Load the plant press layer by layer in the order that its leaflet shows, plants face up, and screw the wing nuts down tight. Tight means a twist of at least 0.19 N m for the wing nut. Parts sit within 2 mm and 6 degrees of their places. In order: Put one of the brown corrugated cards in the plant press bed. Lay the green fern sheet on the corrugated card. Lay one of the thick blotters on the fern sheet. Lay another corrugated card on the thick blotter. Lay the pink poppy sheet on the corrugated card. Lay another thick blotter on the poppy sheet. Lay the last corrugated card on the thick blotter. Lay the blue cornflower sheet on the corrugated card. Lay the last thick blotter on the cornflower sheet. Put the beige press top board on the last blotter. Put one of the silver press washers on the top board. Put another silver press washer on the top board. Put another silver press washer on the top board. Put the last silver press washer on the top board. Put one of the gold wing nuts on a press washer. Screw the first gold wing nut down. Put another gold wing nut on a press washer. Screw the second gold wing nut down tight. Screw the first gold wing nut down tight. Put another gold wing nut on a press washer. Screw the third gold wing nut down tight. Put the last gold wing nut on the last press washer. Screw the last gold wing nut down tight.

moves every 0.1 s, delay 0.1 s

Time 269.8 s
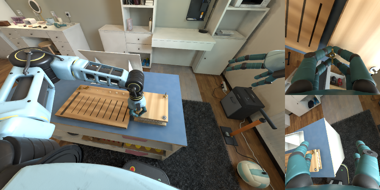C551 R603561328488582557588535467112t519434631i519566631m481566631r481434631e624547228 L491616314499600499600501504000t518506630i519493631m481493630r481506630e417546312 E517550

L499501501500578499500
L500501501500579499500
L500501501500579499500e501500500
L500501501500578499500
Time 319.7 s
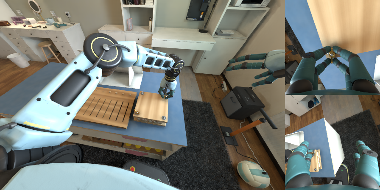C551 R602561328488582557588535467112t519434631i519566631m481566631r481434631e624547228 L534616345500600500411500546000t519505630i519491631m481491631r481506631e470537310 E517550

L499501499500559500500t500473480
L499500499500569500500m500540466
L498500499500572500500t500474481
L498500499500574500500
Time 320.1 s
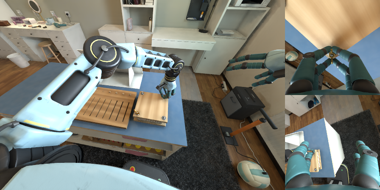C551 R602561328488582557588535467112t519434631i519566631m481566631r481434631e624547228 L534616345501600500465500594000t519504629i519491630m481492630r481505631e468540311 E517550

L498500499500574500500
L498500498500574500500
L497500498500574500500
L497500499501574500500
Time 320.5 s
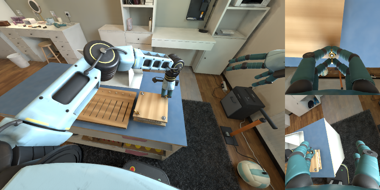C551 R602561328488582557588535467112t519434631i519566631m481566631r481434631e623547227 L534616344500600499545501589000t519504629i519491630m481493630r481506631e467543312 E517550

L497500499501575500500e500503501
L497500499501575500500
L497500499500575500500
L497500499500574500500
